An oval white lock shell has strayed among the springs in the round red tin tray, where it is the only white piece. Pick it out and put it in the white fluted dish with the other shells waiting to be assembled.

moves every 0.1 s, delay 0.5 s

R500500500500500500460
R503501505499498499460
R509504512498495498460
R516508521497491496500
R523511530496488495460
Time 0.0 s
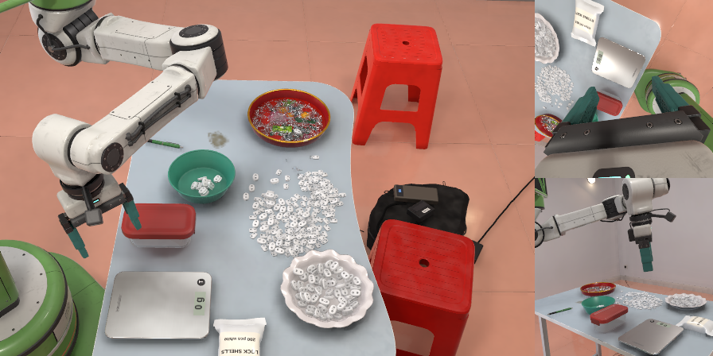C545 R433724430516599496417512446094e471671500

R528513537495486494460e518496538
R530513541495484494460e516494540
R530513543496483493464e514496540
R531514543496483493500e512499539
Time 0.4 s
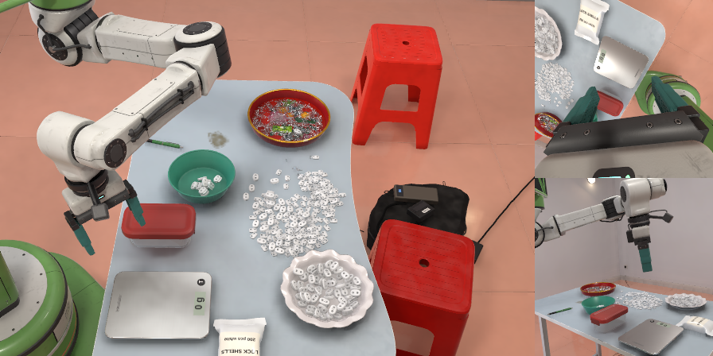C545 R436725434519598495420512441088e473671503

R531514544497483493500e510498539
R530514544497483493500e508498539
R530514545497483492500e506498539
R530514545498483492500
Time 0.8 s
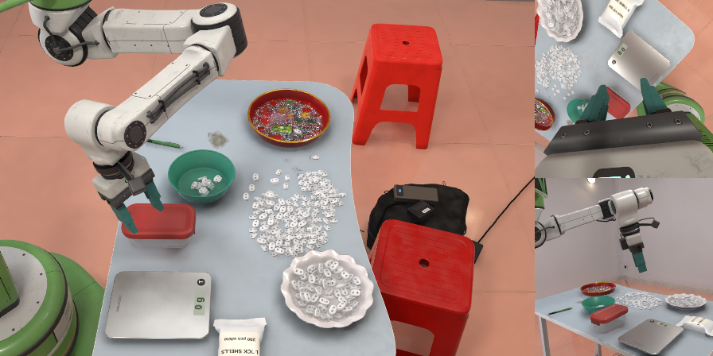C545 R448731450529596493436514424052e480670518

R530513545498483493500
R529514546498483493500
R529514546499483493500e501503538
R529514546499483493500e498501536
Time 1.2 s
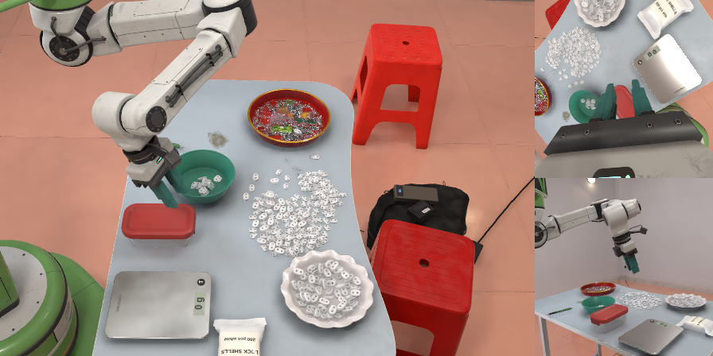C545 R461737469540592497459515410029e484669535

R528514547499483494500e496502536
R527514547500484494500e495504535
R527515546500484494500e494505533
R527515547500483494500
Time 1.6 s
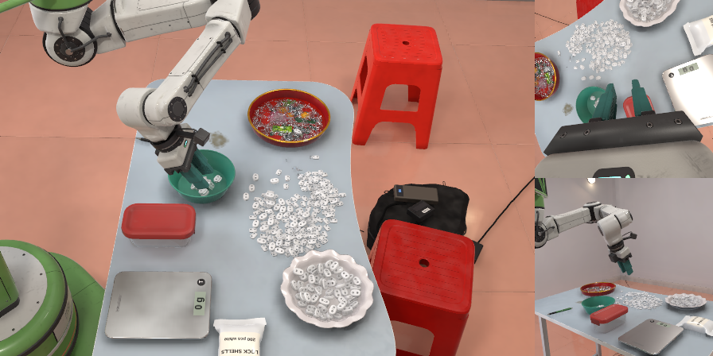C545 R474743489550587505485514402029e486670552

R527516547500483494500
R526516547500484494500
R525517546500484495500
R525517546500484495500e490508528
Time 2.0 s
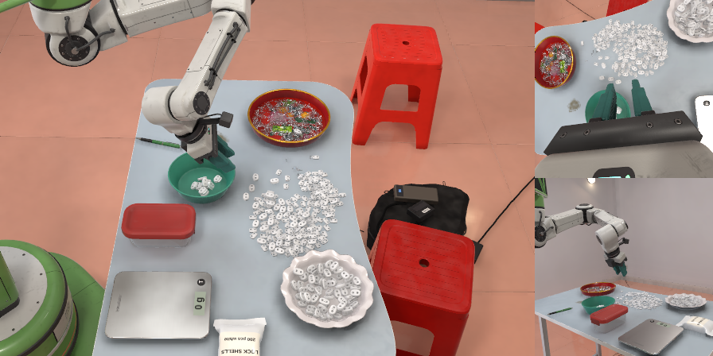C545 R486750509555582517510514401029e484671568

R525518546500484495500e490508525
R524519546500484495500e490511525
R523520545500484495500e491513522
R523520545500485495500e490513522
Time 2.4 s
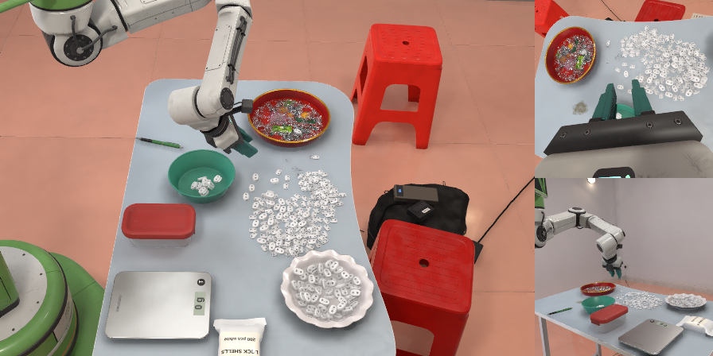C545 R498757529556577530535511407029e481675583

R522520543499486496500e490514519
R520519540499487496500e491514516
R516517533499489497500e492512514
R513513527499491497500e494509510
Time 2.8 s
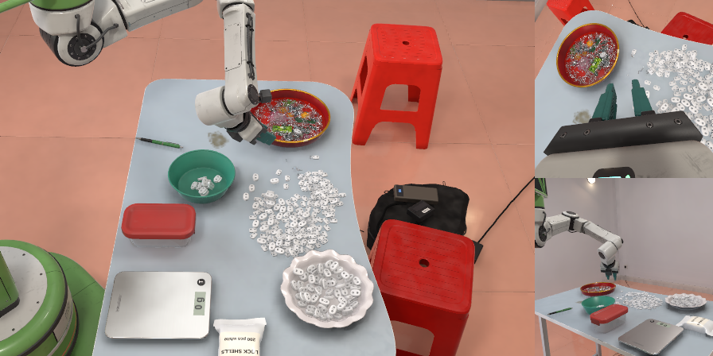C545 R508765549552574543557508418029e477679594

R510510521499493498500
R507508515499495499500
R504504509
R502501503
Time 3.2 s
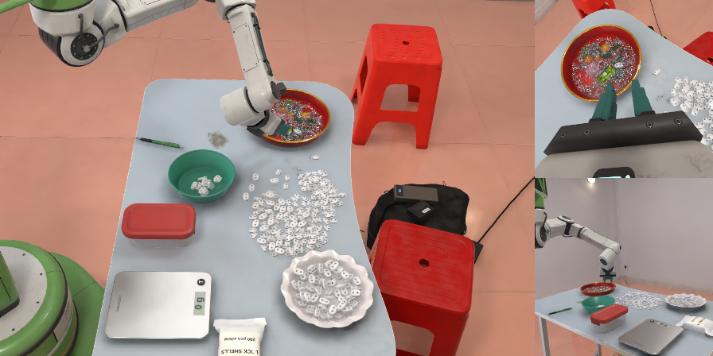C545 R518774567546571553573503432029e473685602

hold
hold
hold
hold
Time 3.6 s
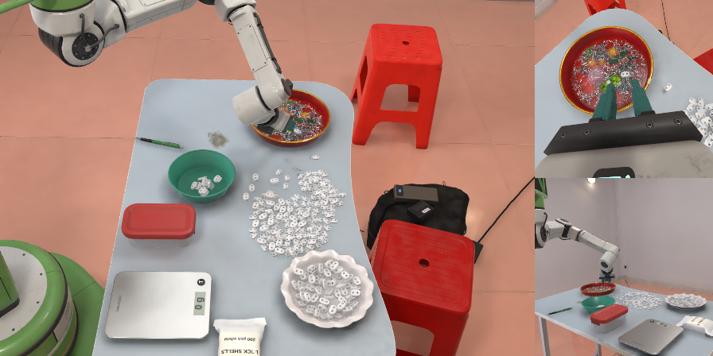C545 R521778576543571556579500439029e470689606

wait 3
R504503505
R509507510500501500500
R512511515500503500500
R513513516500504500500
R513514515500504499500
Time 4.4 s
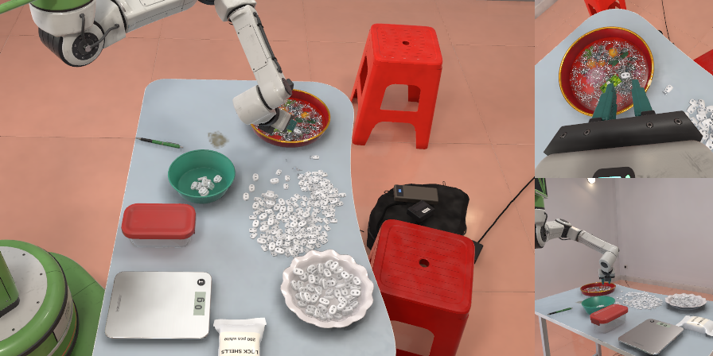C545 R522778576543571556579500439029e470689606

R511513512500504499500
R509512510
R507512508500502500500
R505511506
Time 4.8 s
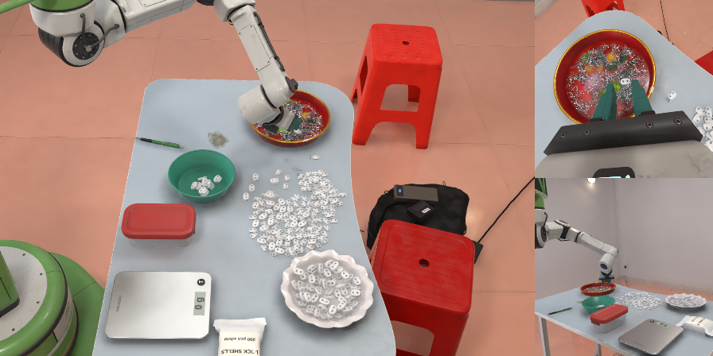C545 R526782581544571555578500437029e469691608

R503510504
R502508502
R501506501
hold
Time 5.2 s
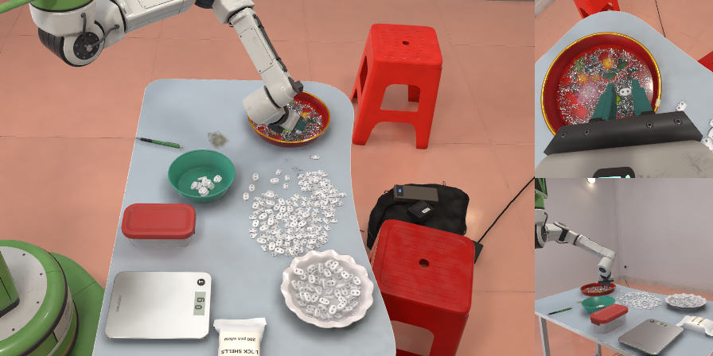C545 R530788586547570553575500434029e468694610

hold
R500499500500500500487
hold
hold
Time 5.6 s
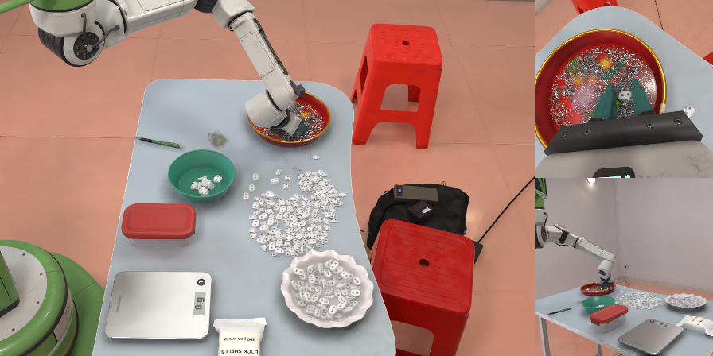C545 R532792587548570553574500433029e468697610

hold
hold
R500500500
R500499500e501497499
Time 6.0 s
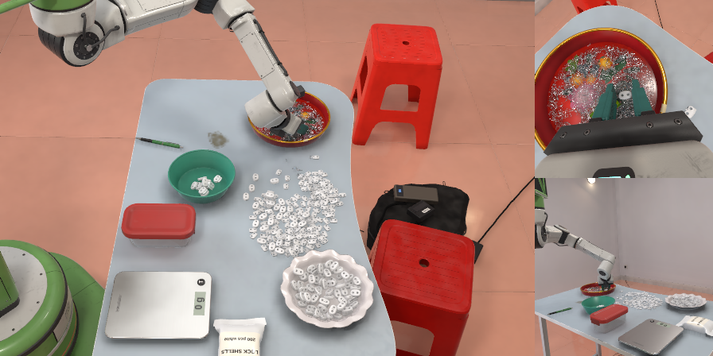C545 R532792588548570553574500433029e468698610

R500492498e502491498
R501483495500501500490
R501476486500502500500
R502471478500504500500
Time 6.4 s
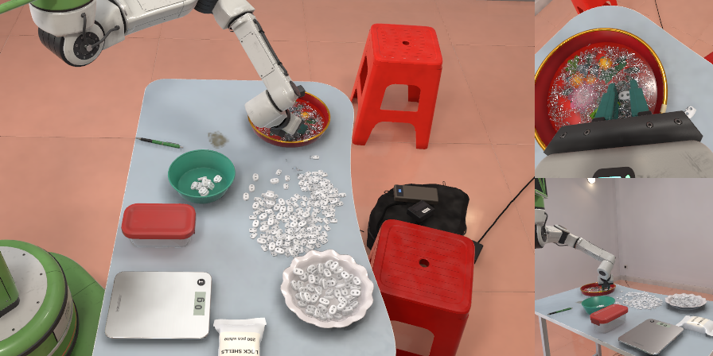C545 R532792588548570553574500433024e468698610

R503474469500507500500
R503479467500508500500
R503486472500507500500
R502492480500505500500
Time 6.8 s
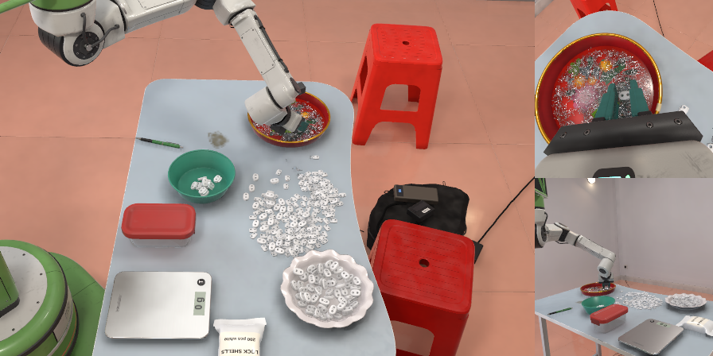C545 R532787586548570552574500432023e468695609

R501496490
hold
hold
hold
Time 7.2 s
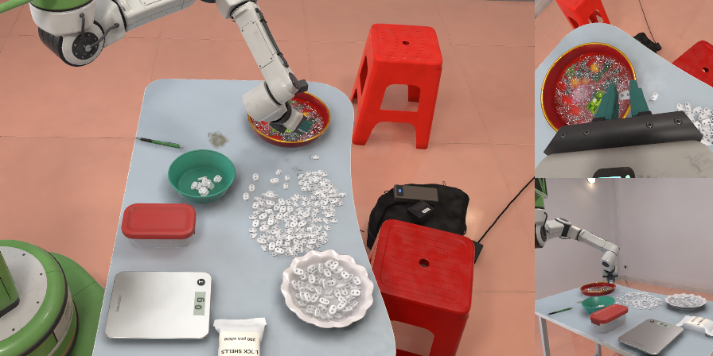C545 R533777573553571547566500425023e470688606

hold
hold
R499501500
hold
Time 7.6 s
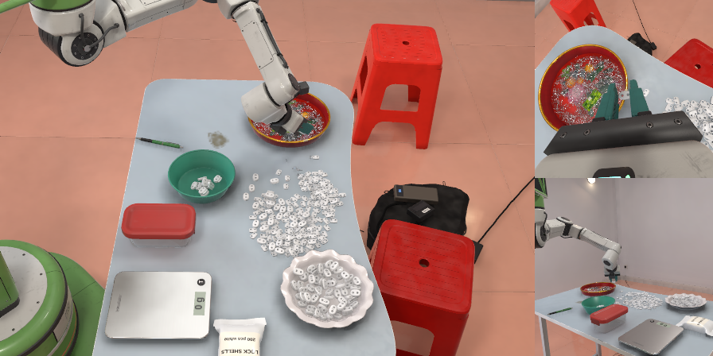C545 R534776570555571545564500423023e472687604

hold
hold
hold
hold
